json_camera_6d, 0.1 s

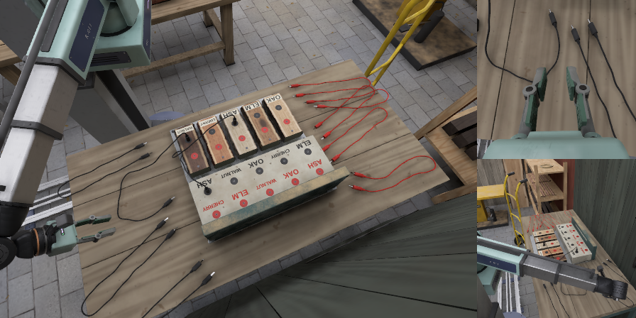R -370 187 682, 62 -3 78, 49 79 -36, 30. Base. Camera 1606, -1 -41 -91
{"arm": {"position": [-0.370, 0.187, 0.682], "rotation": [0.608, -0.610, -0.508, 0.492, 0.792, -0.361], "gripper": 0.030}, "base": [0.000, 0.000, 0.000]}

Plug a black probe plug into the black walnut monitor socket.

{"arm": {"position": [-0.360, 0.183, 0.684], "rotation": [0.584, -0.621, -0.522, 0.515, 0.781, -0.353], "gripper": 0.030}, "base": [0.000, 0.000, 0.000]}
